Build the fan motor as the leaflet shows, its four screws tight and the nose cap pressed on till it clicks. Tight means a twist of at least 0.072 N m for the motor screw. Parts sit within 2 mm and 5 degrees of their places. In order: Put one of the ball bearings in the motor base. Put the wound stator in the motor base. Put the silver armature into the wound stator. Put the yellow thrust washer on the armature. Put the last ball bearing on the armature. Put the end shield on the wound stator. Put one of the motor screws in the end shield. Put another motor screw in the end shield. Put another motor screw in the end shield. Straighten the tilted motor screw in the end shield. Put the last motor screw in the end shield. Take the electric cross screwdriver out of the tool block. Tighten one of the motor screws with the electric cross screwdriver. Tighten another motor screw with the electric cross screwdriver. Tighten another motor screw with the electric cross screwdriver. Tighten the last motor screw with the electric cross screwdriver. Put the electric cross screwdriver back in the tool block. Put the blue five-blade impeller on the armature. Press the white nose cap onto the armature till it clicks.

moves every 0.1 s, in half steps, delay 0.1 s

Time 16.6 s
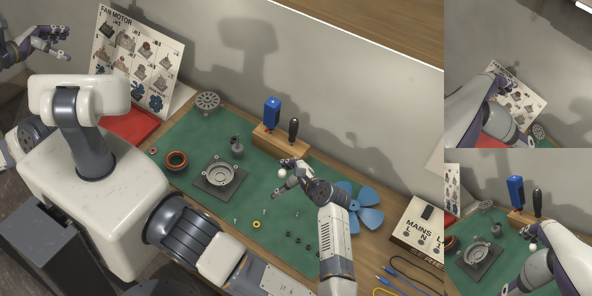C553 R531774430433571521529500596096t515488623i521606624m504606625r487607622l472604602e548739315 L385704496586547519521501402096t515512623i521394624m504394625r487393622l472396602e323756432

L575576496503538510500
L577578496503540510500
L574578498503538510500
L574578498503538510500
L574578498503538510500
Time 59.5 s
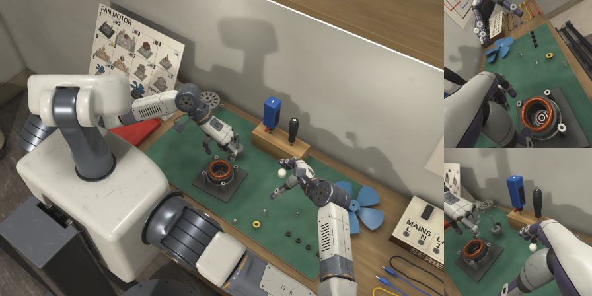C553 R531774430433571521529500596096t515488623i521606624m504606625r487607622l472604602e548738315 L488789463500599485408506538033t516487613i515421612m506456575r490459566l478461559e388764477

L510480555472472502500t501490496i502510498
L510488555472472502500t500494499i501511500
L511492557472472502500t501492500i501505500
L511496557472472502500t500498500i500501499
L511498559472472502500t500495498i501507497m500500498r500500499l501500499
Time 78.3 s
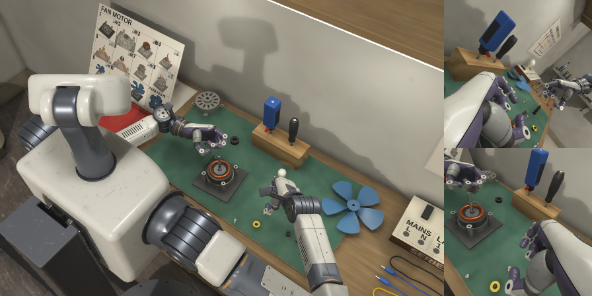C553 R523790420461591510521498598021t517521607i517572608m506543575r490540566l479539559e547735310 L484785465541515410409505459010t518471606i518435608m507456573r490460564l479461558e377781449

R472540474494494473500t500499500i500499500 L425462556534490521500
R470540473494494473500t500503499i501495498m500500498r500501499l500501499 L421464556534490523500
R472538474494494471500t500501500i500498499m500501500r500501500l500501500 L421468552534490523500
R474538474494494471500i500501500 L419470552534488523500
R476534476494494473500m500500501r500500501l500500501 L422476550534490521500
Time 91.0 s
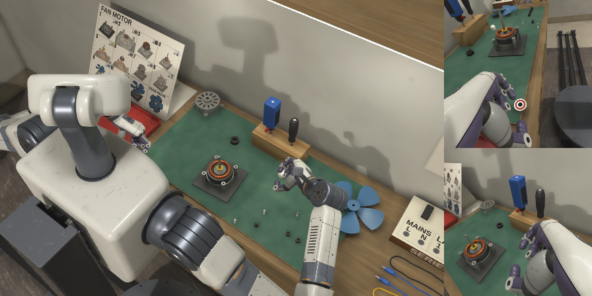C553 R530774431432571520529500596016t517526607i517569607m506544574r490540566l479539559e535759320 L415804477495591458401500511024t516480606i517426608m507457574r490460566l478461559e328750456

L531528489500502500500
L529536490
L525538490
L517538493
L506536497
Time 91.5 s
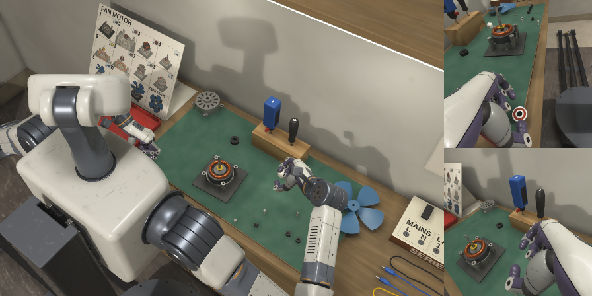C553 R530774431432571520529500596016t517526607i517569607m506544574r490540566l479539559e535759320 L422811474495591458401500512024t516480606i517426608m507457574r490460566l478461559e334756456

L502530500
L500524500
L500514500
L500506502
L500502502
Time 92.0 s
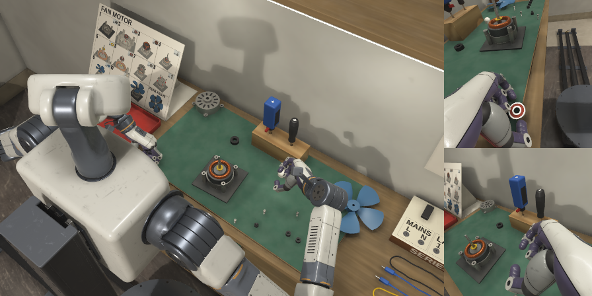C553 R530774431432571520529500596016t517526607i517569607m506544574r490540566l479539559e535759320 L423817474495591458401500512024t516480606i517426608m507457574r490460566l478461559e336759455

hold
hold
Lt501489500i501512500
hold
Lt501490500i501511500
Lt500501499i501501498
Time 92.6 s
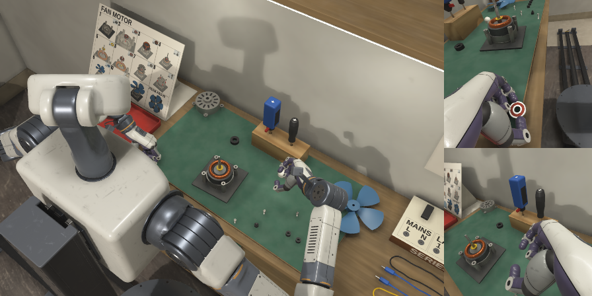C553 R530774431432571520529500596016t517526607i517569607m506544574r490540566l479539559e535759320 L423817474495591458401500512014t517474607i517434609m507457574r490460566l478461559e336759455

Lt500500498i501504497m500500499r500500499l500500499
Lt500496497i501507496m500500497r500500497l501500497
hold
Lt500492498i501508497m500500497r500500497
Lm500500497r500500497l501499498
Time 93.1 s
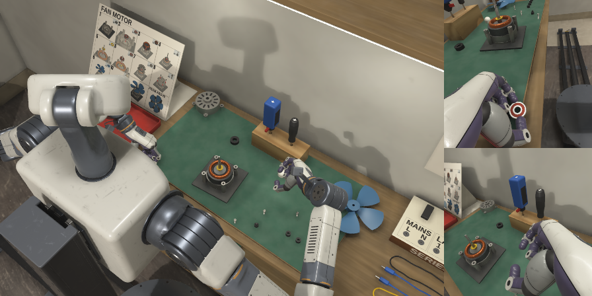C553 R530774431432571520529500596016t517526607i517569607m506544574r490540566l479539559e535759320 L423817474495591458401500512014t517475607i517434608m507457571r490460563l479461557e336759455

Lm500500497l500500498
Lm500500497r500500497l500500498
Lm500500497r500499497l500500498
hold
Li502509496m500500497r500499498l500499498
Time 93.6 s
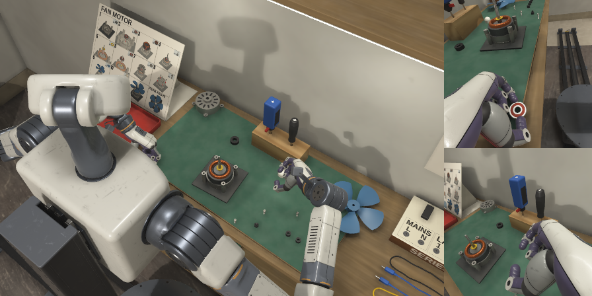C553 R530774431432571520529500596016t517526607i517569607m506544574r490540566l479539559e535759320 L423817474495591458401500512014t517474607i517434608m507457566r490460559l479460553e336759455

hold
hold
L500496498m500499499r500499499l500499499
L500492498
L500482500
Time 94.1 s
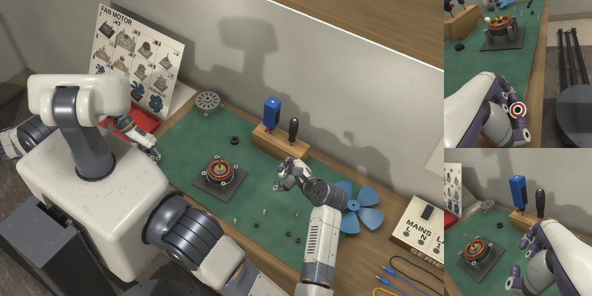C553 R530774431432571520529500596016t517526607i517569607m506544574r490540566l479539559e535759320 L423817474495591458401500512014t517474607i518434608m507456564r490459557l478459552e336759455

L500474500m500499499r499499499
L500470500
L500472500
L500480500
hold
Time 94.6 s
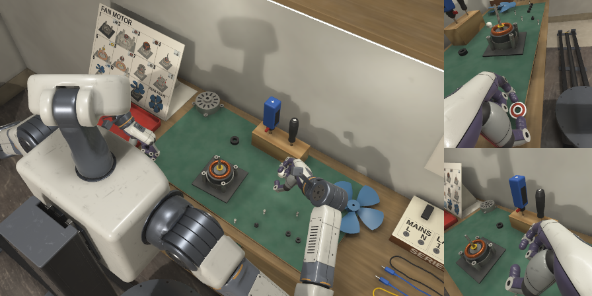C553 R530774431432571520529500596016t517526607i517569607m506544574r490540566l479539559e535759320 L423811474495591458401500512015t517474607i518434608m507455563r489458556l478458551e335757456

hold
hold
L510482499500496500500
L522464496500492500500
L545444490500486500500
L564440483500482500500
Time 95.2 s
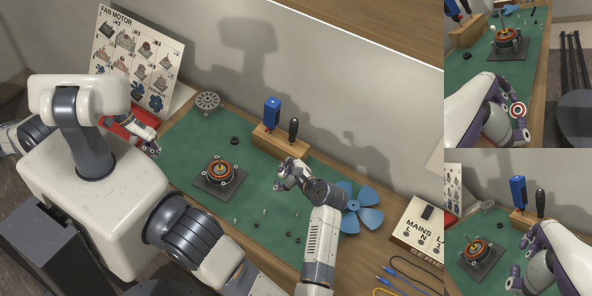C553 R530774431432571520529500596016t517526607i517569607m506544574r490540566l479539559e535759320 L425806474496591458400500508015t517474607i518434608m507455562r489458556l478458551e334756456

L582436479500478500500
L592440478500476500500
L598444474500476498500
L602446474500476498500
L605452473500476500500e587548513
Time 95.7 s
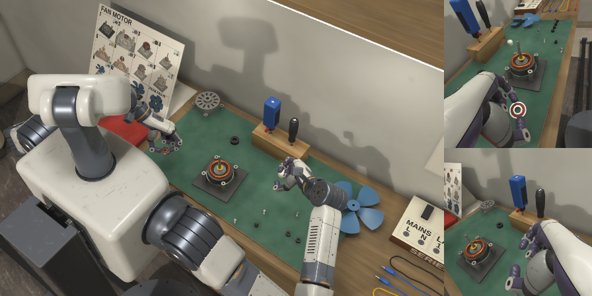C553 R530774431432571520529500596016t517526607i517569607m506544574r490540566l479539559e535759320 L447792468504591458401500490015t517474607i518434608m507455562r489458556l478458551e343760460

L607456473500476500500t501493496i501509497r500499499
L609464473500476500500
L609470473500476498500
L605482473500478498500
L596492474500480500500
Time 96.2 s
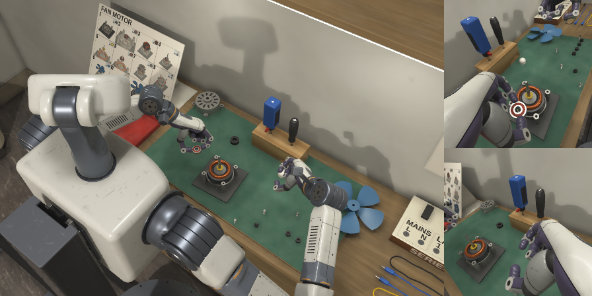C553 R530774431432571520529500596016t517526607i517569607m506544574r490540566l479539559e535759320 L473782462513591460405500470015t518474607i518434609m507455562r490457556l478458551e366771463

L576502480500484500500
L555506487500488500500
L529508492
L512502497
L502500500500498498500
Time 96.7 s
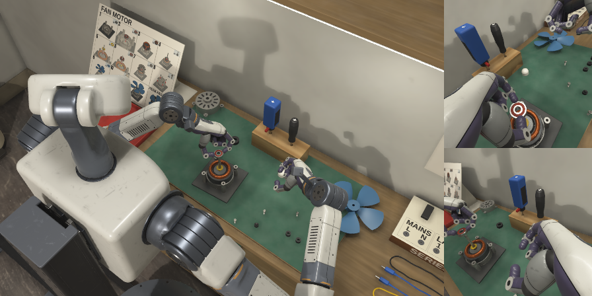C553 R530774431432571520529500596016t517526607i517569607m506544574r490540566l479539559e535759320 L488783458516591461408499461015t518474607i518434609m507455562r490457556l478458551e383776461

hold
hold
hold
L500506500498500504500
L500510500496500506500
L500514500
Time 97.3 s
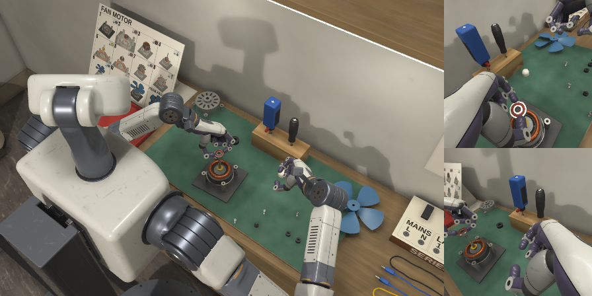C553 R530774431432571520529500596016t517526607i517569607m506544574r490540566l479539559e535759320 L488783458517590461408499460015t518474607i518434609m507455562r490457556l478458551e383776461

L500516500
L500518500
L500520500
L500524500
L500528500
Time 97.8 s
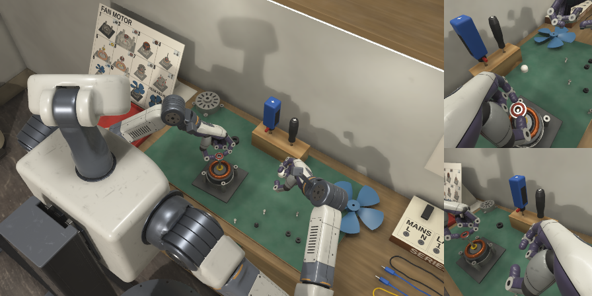C553 R530774431432571520529500596016t517526607i517569607m506544574r490540566l479539559e535759320 L488787458515590459408497460015t518474607i518434609m507455562r490457556l478458551e383776460

L500528500
L500528500
L498528500
L500528500
L500526500
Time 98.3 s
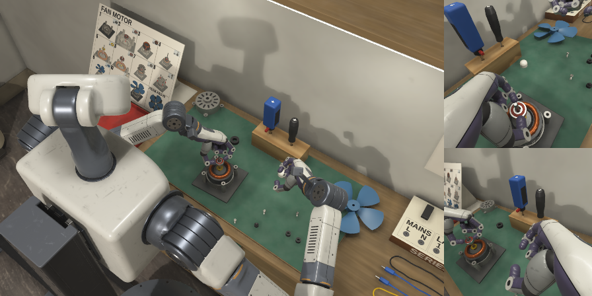C553 R530774431432571520529500596016t517526607i517569607m506544574r490540566l479539559e535759320 L488794458515590459408497460015t518474607i518434609m507455562r490457556l478458551e381777458

L500522500
L500520500
L500516500
L500510500
hold
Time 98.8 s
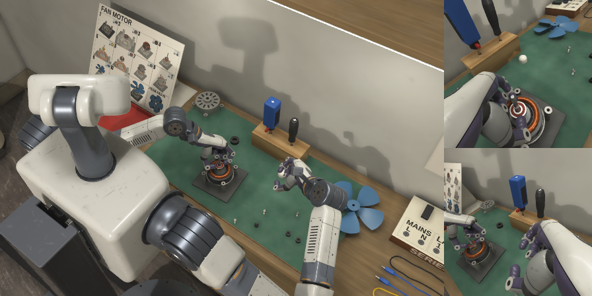C553 R530774431432571520529500596016t517526607i517569607m506544574r490540566l479539559e535759320 L488799458515590459408497460015t518474607i518434609m507455562r490457556l478458551e380778456

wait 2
Lt500497498i501505498
Lt499500500i500501500
Lt500502500i500498500
Lt499505500i499496500
Lt498508500i499490499m500501503r500501502l500501501
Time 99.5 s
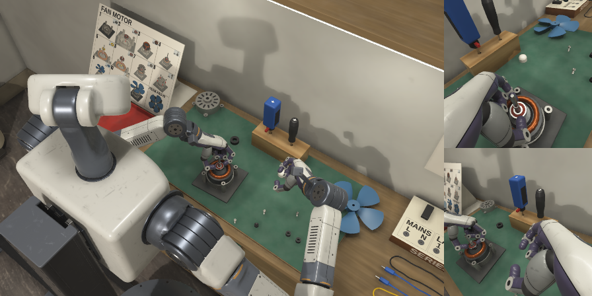C553 R530774431432571520529500596016t517526607i517569607m506544574r490540566l479539559e535759320 L488800458515590459408497460016t517474607i518433609m507455562r490457556l478458551e379778456

Lt499505500i499493499m500501506r501503503l500500503
Lr500501505l500501503
Lm500500506r500501503l501502506
Lm500500506r500499505
Lr500501505l500500503
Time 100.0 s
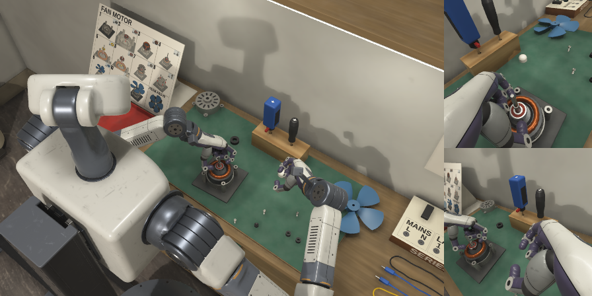C553 R530774431432571520529500596016t517526607i517569607m506544574r490540566l479539559e535759320 L488800458515590459408497460026t516481607i516425608m507456569r490459560l478460555e379778456

L500490500r500501505l500500502
L500472500m500500501r500500502
L500446500r500500501
L500424500l501500501
L499424514500494502500
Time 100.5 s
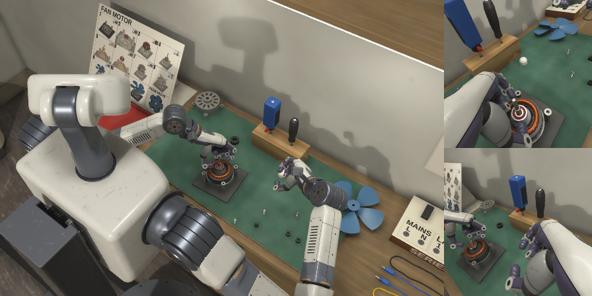C553 R530774431432571520529500596016t517526607i517569607m506544574r490540566l479539559e535759320 L488795458515590459408497460026t516481607i516425608m507456574r490459566l478461559e380778457

L493446538502482502500
L489476563502470502500
L485500579502464502500
L483516585502462502500
L483524585504462502500i500501500
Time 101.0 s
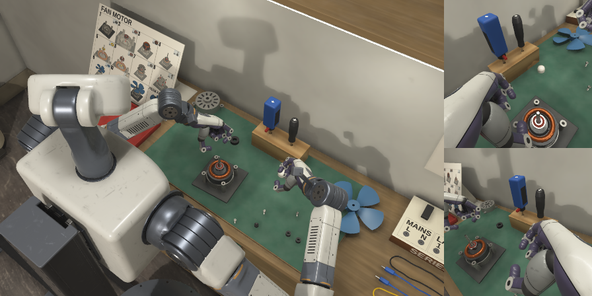C553 R530774431432571520529500596016t517526607i517569607m506544574r490540566l479539559e535759320 L486784469520591463417497445026t516481607i516425608m507456574r490460566l479461560e382775461

L483526585504460502500
L485524585504460502500
L485526585504460502500
L485526585504460502500
L485526583504460502500
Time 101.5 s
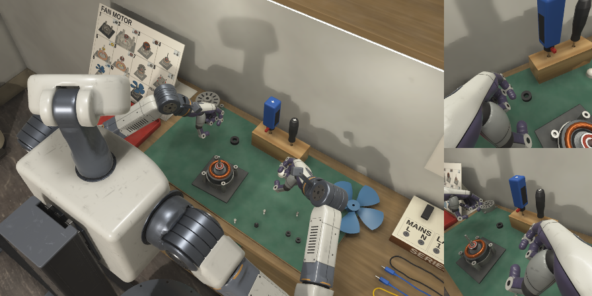C553 R530774431432571520529500596016t517526607i517569607m506544574r490540566l479539559e535759320 L482790490529592474439497421025t516481607i516426608m507456574r490460566l479461560e379776460

L485524585504460502500
L487524585504460502500
L487522585504460502500
L485522585504460502500
L485520585504460502500
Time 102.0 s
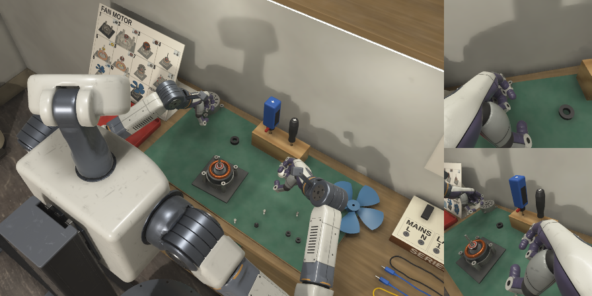C553 R530774431432571520529500596016t517526607i517569607m506544574r490540566l479539559e535759320 L479796511534593486468498405025t516481607i516426608m507456574r490460566l479461560e383777459

L485518583504460502500
L490512577504464502500
L490508567502470502500
L494504552502476502500
L495502534502484502500
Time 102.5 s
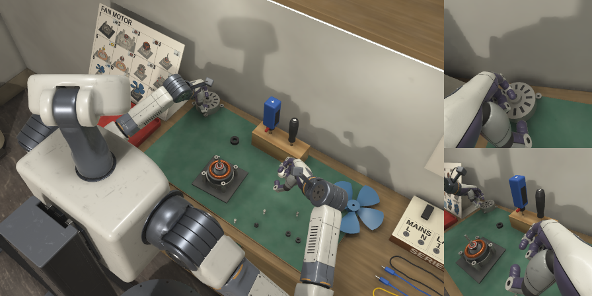C553 R530774431432571520529500596016t517526607i517569607m506544574r490540566l479539559e535759320 L476800531535594499498499400025t516481607i516426608m507456574r490460566l479461560e391776461

L497500516
L498500506
L498500500500498500500
L500500500
hold
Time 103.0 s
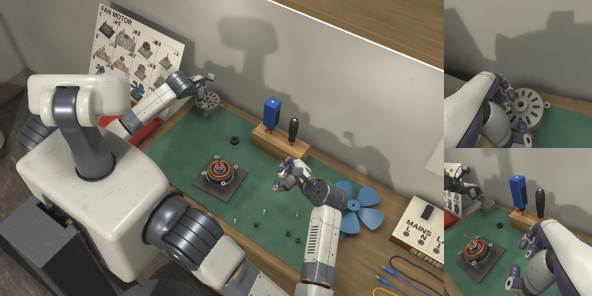C553 R530774431432571520529500596016t517526607i517569607m506544574r490540566l479539559e535759320 L475800536534594502506500400025t516481607i516426608m507456574r490460566l479461560e394775462

hold
L503510516
L505520533
L507528535
L506528525
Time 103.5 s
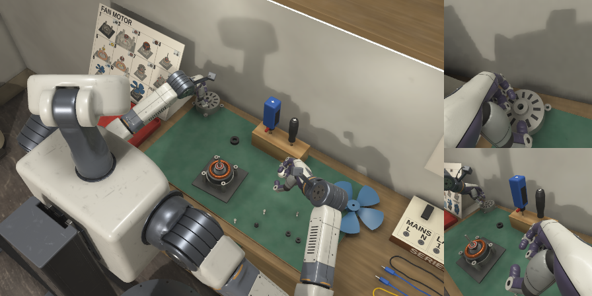C553 R530774431432571520529500596016t517526607i517569607m506544574r490540566l479539559e535759320 L475802538534594502506500400025t516481607i516426608m507456574r490460566l479461560e395774463

L503528512
L500524506
L500520500
L498518500
L500510500
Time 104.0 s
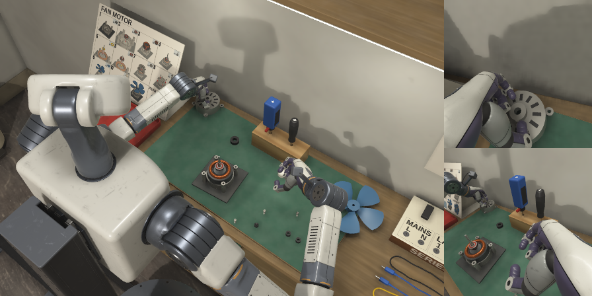C553 R530774431432571520529500596016t517526607i517569607m506544574r490540566l479539559e535759320 L476808542534594502506500400025t516481607i516426608m507456574r490460566l479461560e397774463

L500506500
hold
hold
hold
Lt501489500i501512500
hold
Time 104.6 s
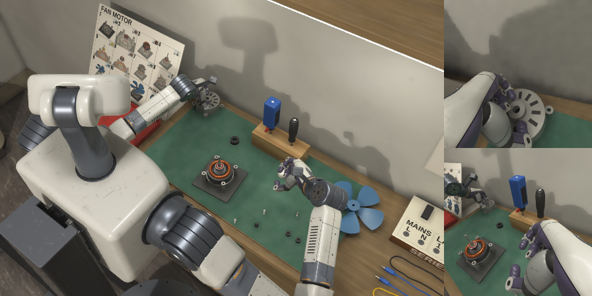C553 R530774431432571520529500596016t517526607i517569607m506544574r490540566l479539559e535759320 L476810542534594502506500400025t516481607i516426608m507456574r490460566l479461560e397774463

Li502511500
Lt500501499i501501499
L500502500t500499497i501505496m500500498r500500498l500500498
L500502500t500494496i501509494m500500497r500500497
Lt500491497i501510495m500500497l501500497
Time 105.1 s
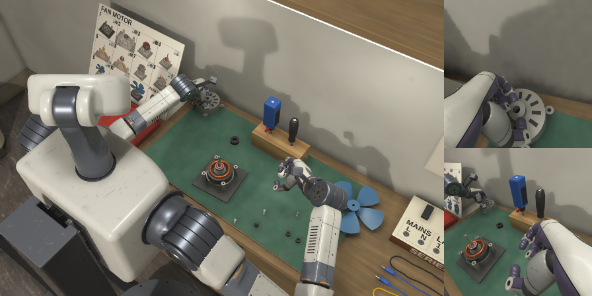C553 R530774431432571520529500596016t517526607i517569607m506544574r490540566l479539559e535759320 L476810542534594502506500400015t517476606i518435607m507456573r490460565l479461559e397774463

Lt501490497i502511496m500500497r500500497
Li502512495m500500497r500500497l501499498
Lm500500497l500500498
Lt501490496m500500497r500500497l500500498
hold
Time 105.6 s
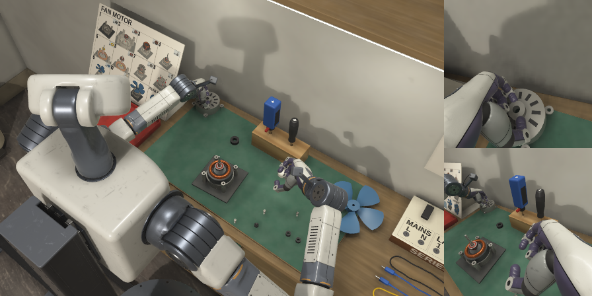C553 R530774431432571520529500596016t517526607i517569607m506544574r490540566l479539559e535759320 L476810542534594502506500400014t517474607i517434608m507456567r490460560l479460555e397774463

Lm500500497r500499497l500499498
hold
Lm500500497r500499498l500499498
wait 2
L500496500m500499499r499499499l500499499
L500490500
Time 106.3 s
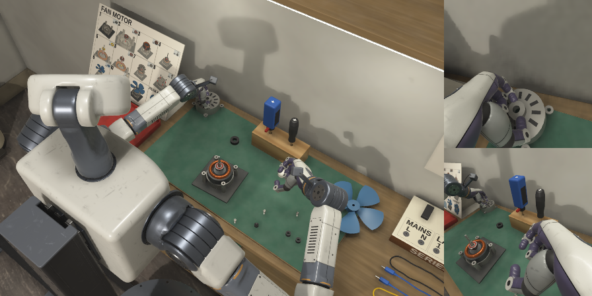C553 R530774431432571520529500596016t517526607i517569607m506544574r490540566l479539559e535759320 L476810542534594502506500400014t517474607i517434608m507456563r490459557l478459552e397774463

L500480500
L500472500r500499499
L500468500
L500468500
hold
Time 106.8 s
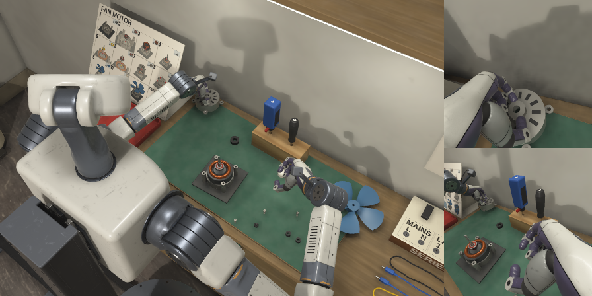C553 R530774431432571520529500596016t517526607i517569607m506544574r490540566l479539559e535759320 L476805542534594502506500400015t518474607i517434608m507455562r490458556l478458551e397774464

L500490500
L500498500
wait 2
L501482490500508500500
L504466476500514500500
L506450454500524500500e471500506
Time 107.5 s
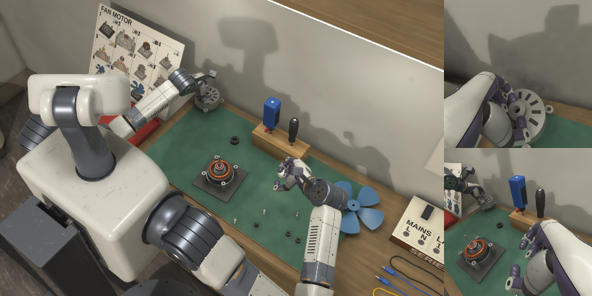C553 R530774431432571520529500596016t517526607i517569607m506544574r490540566l479539559e535759320 L476802541534594501505500400015t518474607i517434608m507455562r490457556l478458551e396773464

L510446433500532500500e466500503
L511444419500538500500e462502501
L514446409500542500500
L514448403500544500500
L514452401498544500500
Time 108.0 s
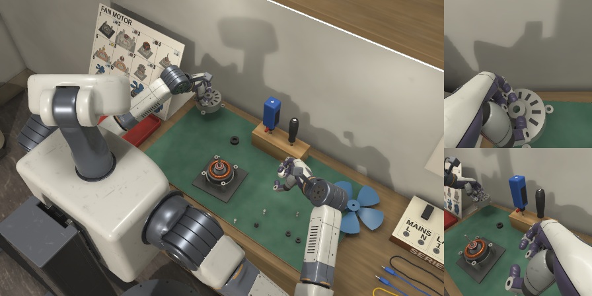C553 R530774431432571520529500596016t517526607i517569607m506544574r490540566l479539559e535760320 L478790525533594493479501402015t518474607i517434608m507455562r490457556l478458551e389774465

L514454399498542500500
L514456399498542500500
L517460397500542500500
L515462397500544500500
L517466397498544500500
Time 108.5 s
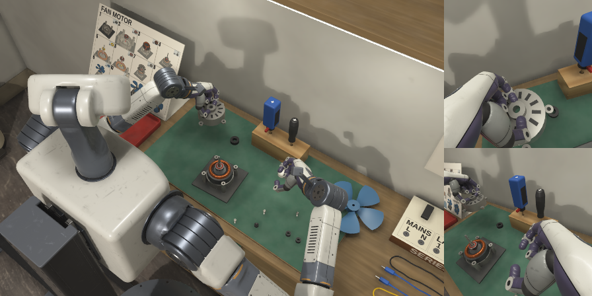C553 R530774431432571520529500596016t517526607i517569607m506544574r490540566l479539559e535760320 L482779500529594482446501416015t518474607i517434608m507455562r490457556l478458551e385774464

L517468395498544500500
L517476393498542500500
L517482393500542500500
L516494399500540500500
L516504407498536500500
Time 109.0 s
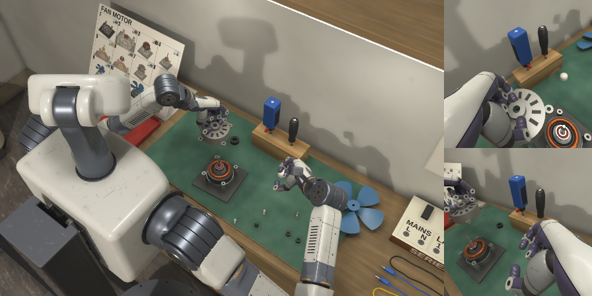C553 R530774431432571520529500596016t517526607i517569607m506544574r490540566l479539559e535760320 L486773475521594473420501440015t518474607i517434608m507455562r490457556l478458551e387774464

L512516427498530500500
L506520450498522500500
L502514474500512500500
L501506490
hold
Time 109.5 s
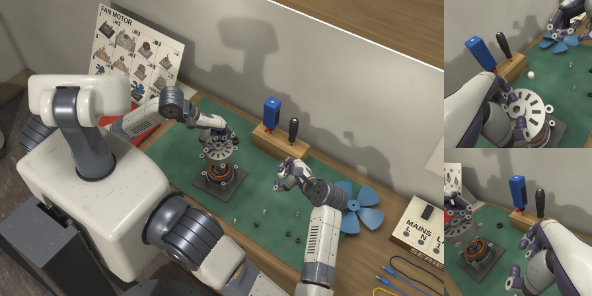C553 R530774431432571520529500596016t517526607i517569607m506544574r490540566l479539559e535760320 L488776459514594469409500459015t518474607i517434608m507455562r490457556l478458551e389775462

Lt499491495
hold
hold
L500510498500504500500
L500522498500506500500
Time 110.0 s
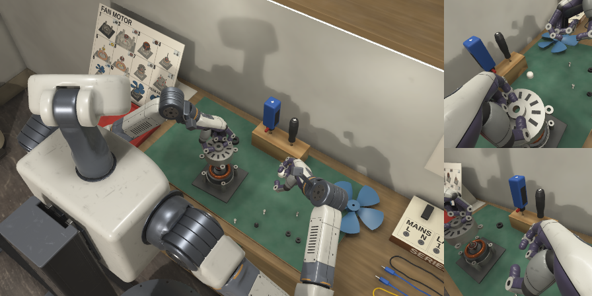C553 R530774431432571520529500596016t517526607i517569607m506544574r490540566l479539559e535760320 L488776458514594469409500459015t517474607i517434608m507455562r490457556l478458551e389775462

L500534498
L500540500
L500542500
L500540500
L500536500
